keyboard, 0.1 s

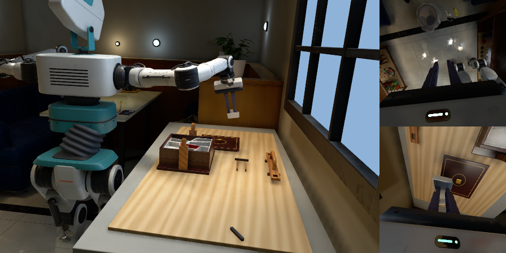R 218 327 1425, 22 94 26, -97 20 13, 16. L -720 336 1742, 0 100 1, 98 0 -18, 28. Base. Camera 519, 1 27 96, 100 -4 0

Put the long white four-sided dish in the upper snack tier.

R> z7 B -2 0 0.0
